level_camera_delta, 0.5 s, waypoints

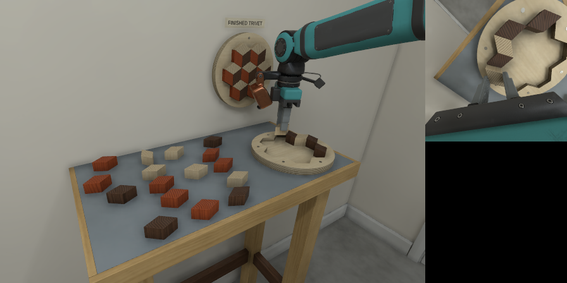R 221 281 712, 0 100 0, 3 0 -100, 29. Camera 342, 1 44 90, 100 -2 0

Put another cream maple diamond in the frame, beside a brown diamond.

R502519501500500500494
